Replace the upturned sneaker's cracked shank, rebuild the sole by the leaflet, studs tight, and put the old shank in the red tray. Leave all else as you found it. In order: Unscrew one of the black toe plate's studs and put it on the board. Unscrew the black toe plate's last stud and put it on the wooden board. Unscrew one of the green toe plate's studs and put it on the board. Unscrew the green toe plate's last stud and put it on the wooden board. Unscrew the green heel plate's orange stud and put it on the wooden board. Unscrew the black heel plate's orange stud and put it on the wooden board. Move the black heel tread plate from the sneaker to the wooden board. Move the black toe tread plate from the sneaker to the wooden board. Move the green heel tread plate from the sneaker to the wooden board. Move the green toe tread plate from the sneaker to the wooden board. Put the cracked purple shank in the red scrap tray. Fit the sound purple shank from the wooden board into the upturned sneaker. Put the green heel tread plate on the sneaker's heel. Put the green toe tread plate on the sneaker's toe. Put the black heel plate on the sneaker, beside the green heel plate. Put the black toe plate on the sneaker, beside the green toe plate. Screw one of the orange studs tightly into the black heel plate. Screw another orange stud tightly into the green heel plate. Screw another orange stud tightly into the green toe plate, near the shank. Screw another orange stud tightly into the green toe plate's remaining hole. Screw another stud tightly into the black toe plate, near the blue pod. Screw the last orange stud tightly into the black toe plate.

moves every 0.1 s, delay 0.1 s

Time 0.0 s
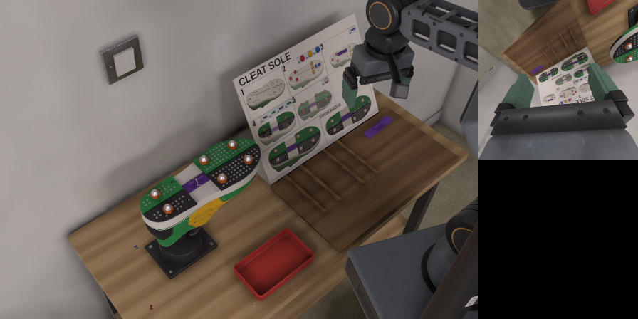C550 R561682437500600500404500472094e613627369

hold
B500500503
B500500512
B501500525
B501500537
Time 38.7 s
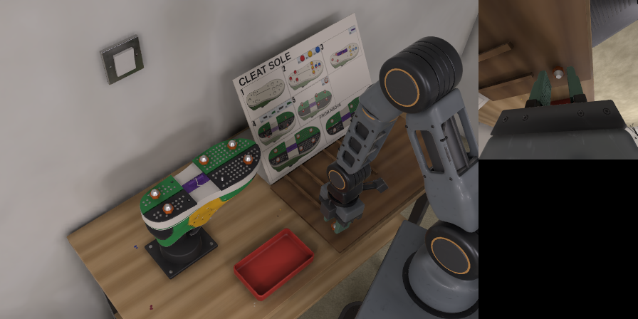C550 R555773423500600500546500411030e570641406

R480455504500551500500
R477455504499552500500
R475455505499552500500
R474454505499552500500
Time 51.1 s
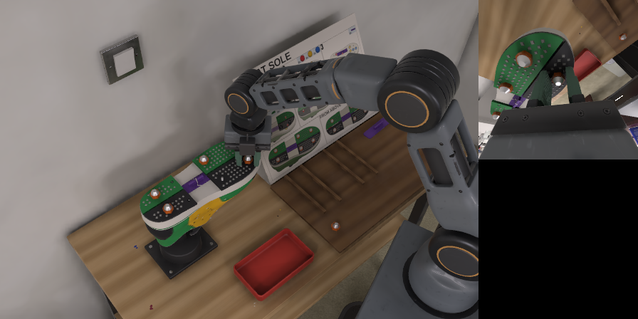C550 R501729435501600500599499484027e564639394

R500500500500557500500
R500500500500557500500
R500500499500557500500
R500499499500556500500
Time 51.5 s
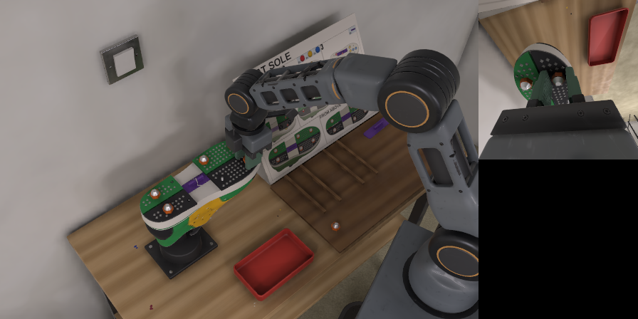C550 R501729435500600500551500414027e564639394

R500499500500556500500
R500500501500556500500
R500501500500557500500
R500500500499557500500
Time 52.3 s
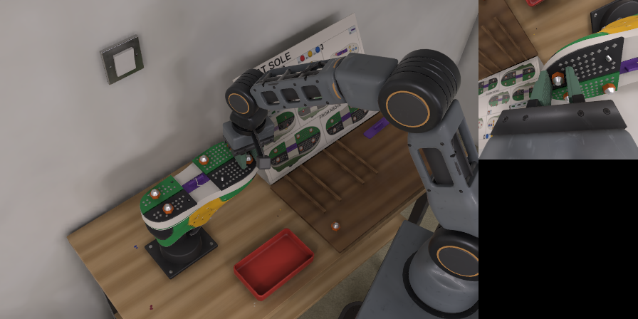C550 R501729435500600500406500465027e564639394

R500500500500556500500
R500500500500557500500
R500500500500557500500
R500500500500556500500
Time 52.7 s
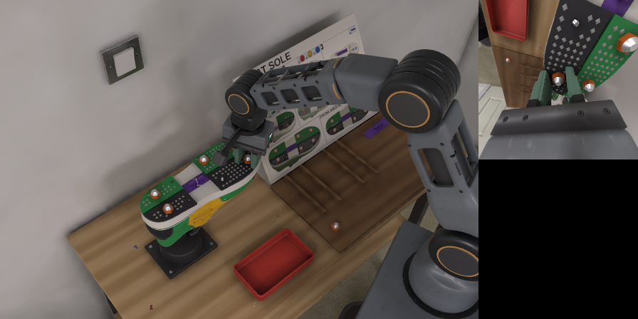C550 R501729435500600500413500549027e564638394

R500500500500557500500
R500500500500557501500
R500500500500556501500
R500500500500543500473
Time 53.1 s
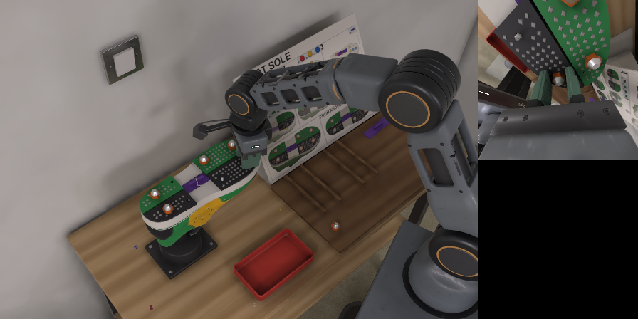C550 R501729435500600501481499598027e564638394

R500500500500521500500
hold
hold
hold
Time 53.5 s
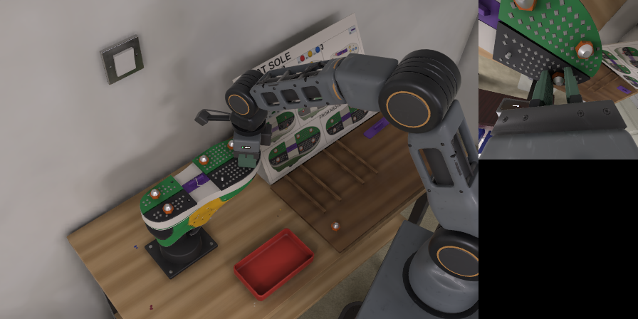C550 R501729435500600501510499599019e564638394

hold
R500500500499487500500
R500500500500464500500
R500500500500448500500
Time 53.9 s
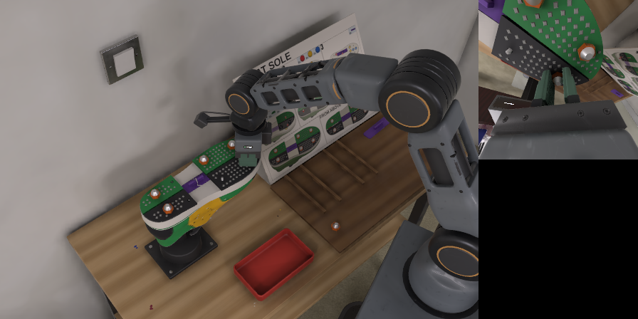C550 R501729435500600500494500600018e564638394

R500500500500444499500
R500500500500444499500
R500500500501443500500
R500500500501443500500
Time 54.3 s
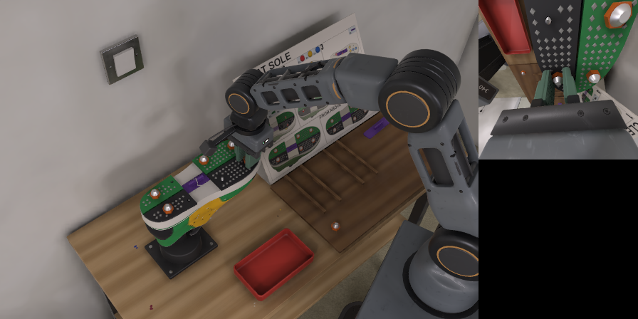C550 R501729435500600500421500561018e564638394

R500500500500443500500
R500500500500443500500
R500500500501444500500
R500500500501443500500
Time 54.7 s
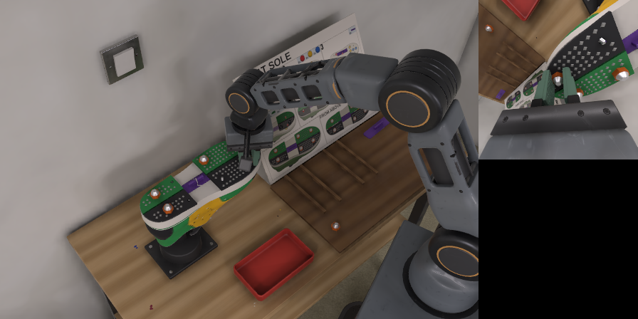C550 R501729435500600500402500478018e564638394

R500500500500443500500
R500500500500443500500
R500500500501443500500
R500500500501444500500
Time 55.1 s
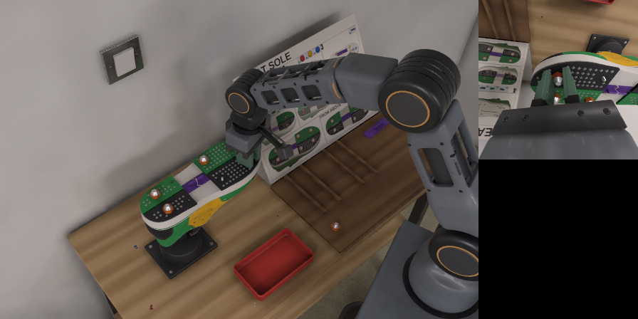C550 R501728435500600499454499411018e564639394

R499500500500444500500
R499500500500443500500
R500500500501443500500
R500500500501443500500
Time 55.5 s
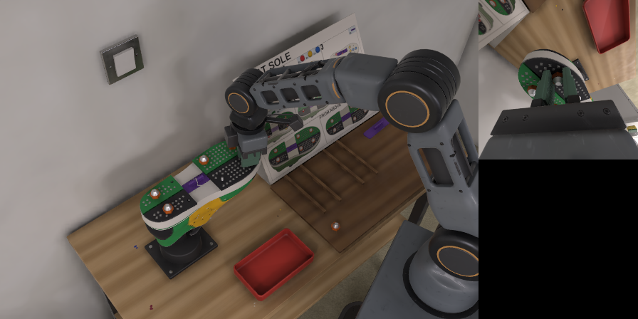C550 R501728435500600499538499408018e564639394

R500500499500443500500
R500500499500444500500
R500500499500444500500
R500500499500443500500
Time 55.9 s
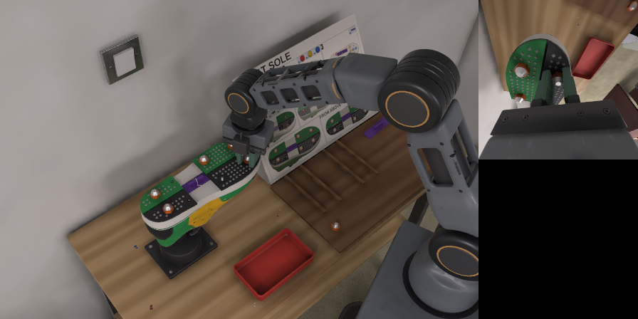C550 R501728435500600500595500470018e564639394

R500500499500443500500
R500500499500456500510
R500500499500480500509
hold
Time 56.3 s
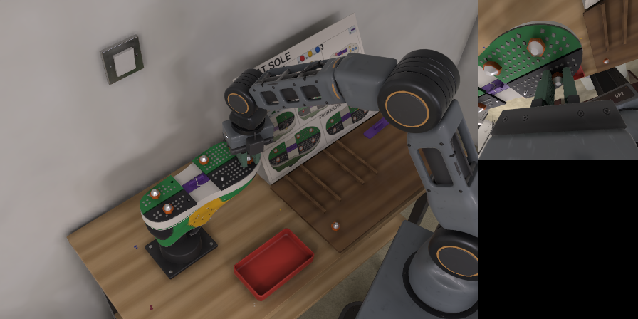C550 R501728435501600500592499540018e564639394

hold
hold
hold
R500500501500513500500
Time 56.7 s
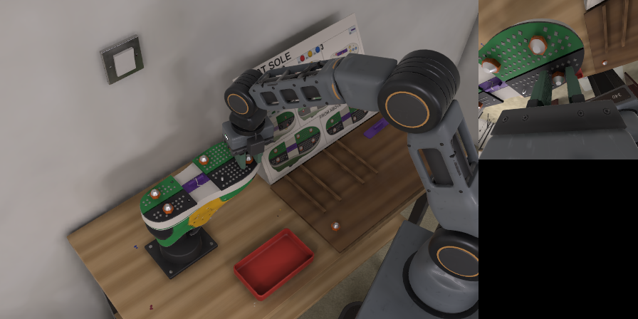C550 R501728435501600500591499541027e564639394

R500500501500536500500
R500500500500552500500
R500500500500556500500
R500500500500556500500
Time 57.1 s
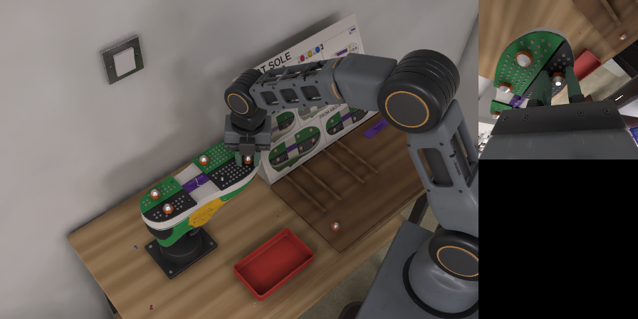C550 R501729435501600500599499484027e564639394

R500500500500557500500
R500500500500557500500
R500499500500557500500
R500499500500557500500
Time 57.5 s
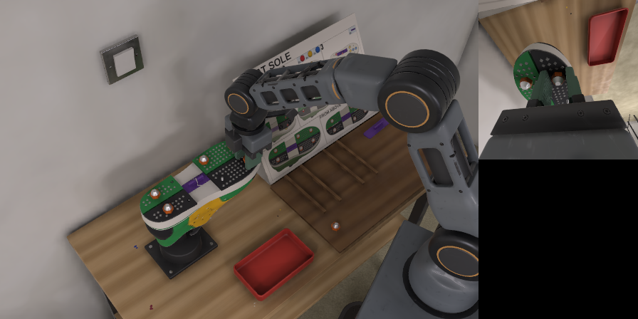C550 R501729435500600500551500414027e564639394

R500500500500556500500
R500501500500556500500
R500500500500556500500
R500500500500557500500
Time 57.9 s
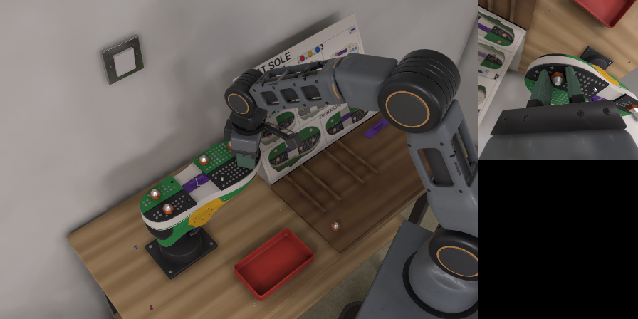C550 R501728435500600500467500405027e564639394

R500500500500557501500
R500500500500557501500
R500500500499556500500
R500500500499556500500
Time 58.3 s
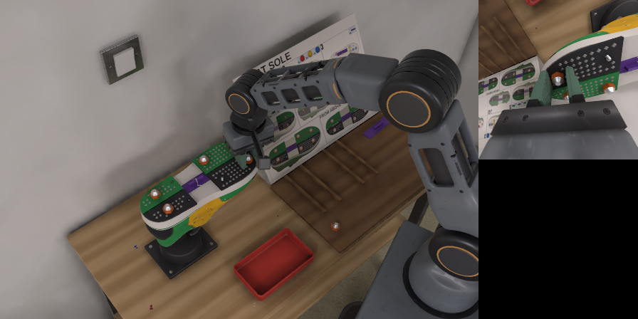C550 R501728435500600500406500465027e564638394

R500500500500556500500
R500500500500557500500
R500500500500557500500
R500500500500557500500
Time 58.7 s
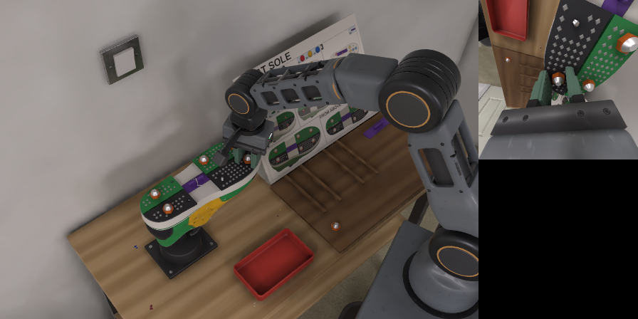C550 R501728435500600500413500549027e564638394

R500500500500557500500
R500500500500556500500
R500500500500556501500
R500500500500544501500
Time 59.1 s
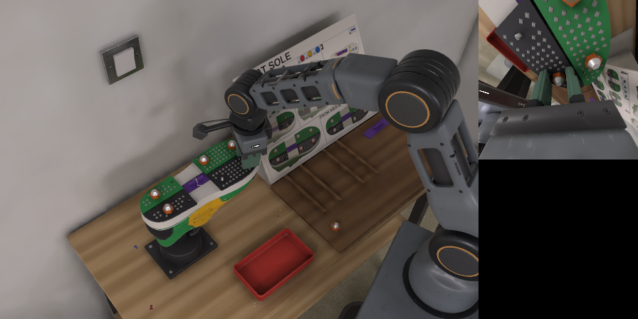C550 R501729435500600500481500598027e564639394

R500499500500521500500
R500500500
hold
hold
R500500500500500500473
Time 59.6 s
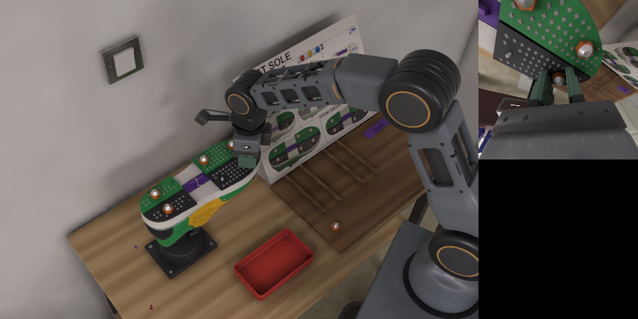C550 R501728435500600500510500599027e564638394

hold
hold
hold
hold
hold
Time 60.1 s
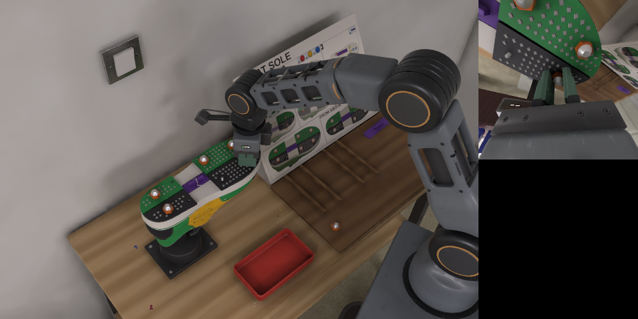C550 R501728435500600501510499599018e564638394

R500500500500487500500
R500500500500464500500
R500500500500448500500
R500500500500444500500
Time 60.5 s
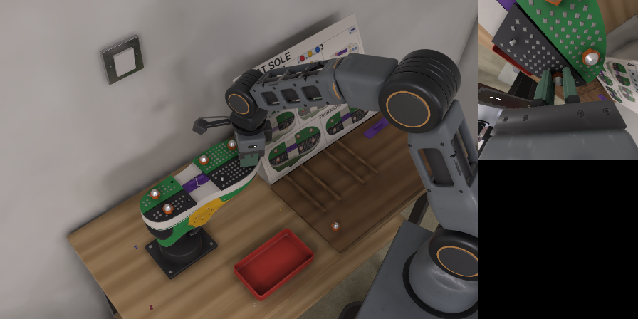C550 R501728435500600500474500596018e564638394

R500500500500444500500
R500500500500443500500
R500500500500443500500
R500500500501444500500
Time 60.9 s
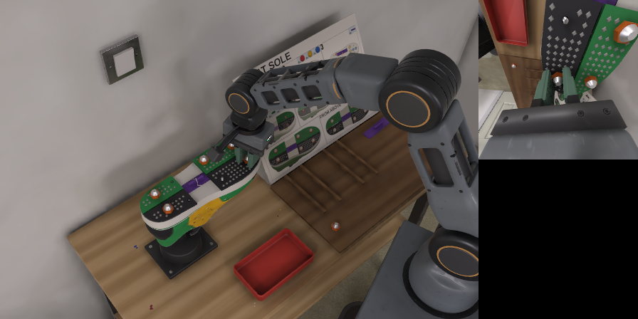C550 R501728435500600500409500542018e564638394

R500500500501444500500
R500500500501443500500
R500500500501443500500
R500500500500443500500
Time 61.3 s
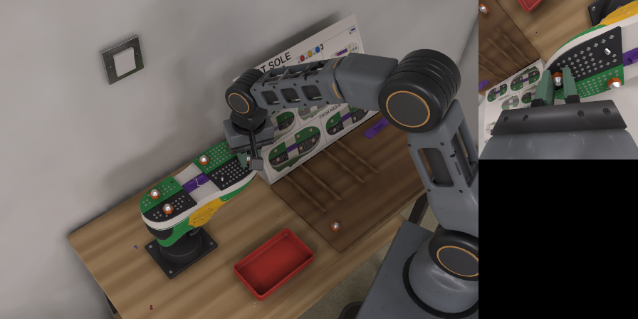C550 R501728435500600500409500458018e564638394

R500500500500443500500
R499500500500443500500
R499500500500444500500
R499500500501444500500
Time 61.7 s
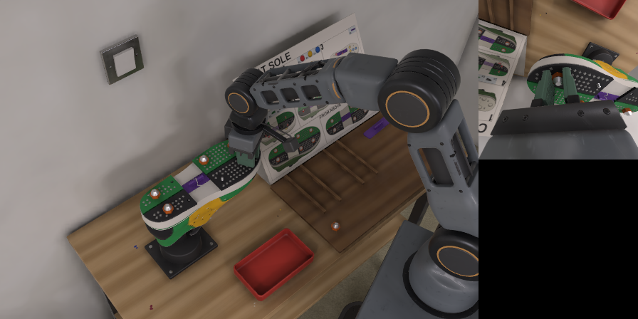C550 R501728435500600499474499403018e564639394

R499500500500443500500
R499500500500443500500
R500500500500444501500
R500500499500444501500
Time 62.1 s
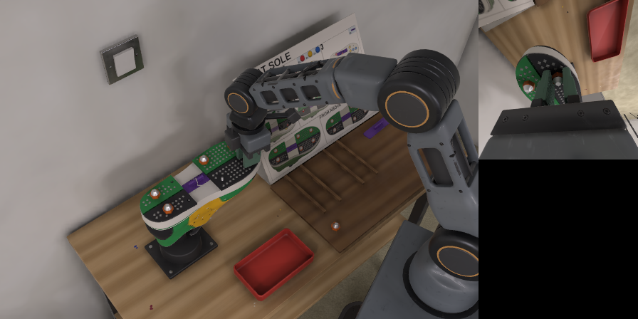C550 R501728435501600500558499418018e564639394

R500500499500443500500
R500500499500443500500
R500500499500444500500
R500500499500444500500
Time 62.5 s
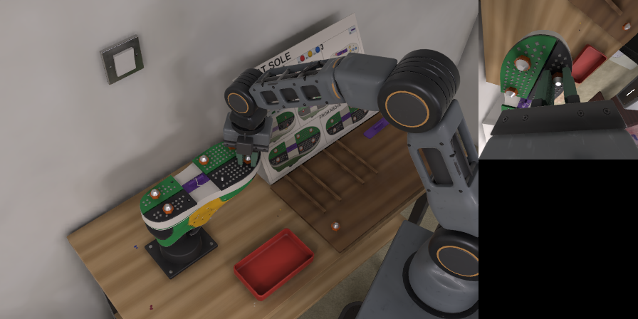C550 R501728435501600500600499492018e564639394

R500500499500456500510
R500500499500479500509
hold
hold
